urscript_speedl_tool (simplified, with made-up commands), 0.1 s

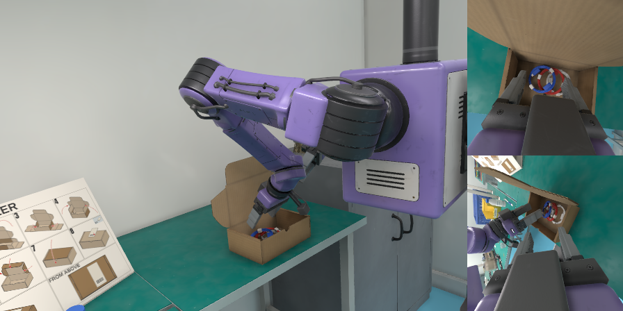R 184 321 1113, -64 64 -42, 14 63 76, 53. L 46 411 1004, -36 80 49, 75 -7 66, 75. Base. Camera 504, -2 21 98, 100 9 0

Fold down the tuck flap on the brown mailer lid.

right: speedl(in_tool([0.098, -0.048, 0.004, 0.64, 0.08, 1.43]), a=5)
right: rq_move(111)
left: speedl(in_tool([-0.016, -0.066, -0.070, -0.47, -0.47, -0.07]), a=5)
left: rq_move(131)
set_base([0.000, 0.000, 0.00])
